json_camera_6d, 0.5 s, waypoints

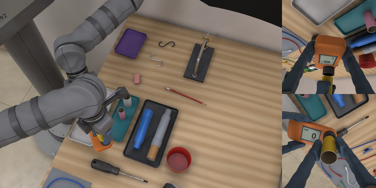R -115 120 871, 4 46 89, 74 58 -34, 29. L -150 85 958, 20 82 54, 94 -32 13, 61. Camera 1014, -4 -46 -89
{"right": {"position": [-0.115, 0.120, 0.871], "rotation": [0.672, -0.668, 0.320, 0.740, 0.582, -0.338], "gripper": 0.029}, "left": {"position": [-0.150, 0.085, 0.958], "rotation": [-0.281, -0.482, 0.830, 0.938, -0.321, 0.131], "gripper": 0.061}}

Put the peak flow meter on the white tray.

{"right": {"position": [-0.112, 0.123, 0.877], "rotation": [0.679, -0.658, 0.325, 0.734, 0.596, -0.327], "gripper": 0.022}, "left": {"position": [-0.150, 0.085, 0.958], "rotation": [-0.281, -0.481, 0.830, 0.938, -0.321, 0.131], "gripper": 0.051}}
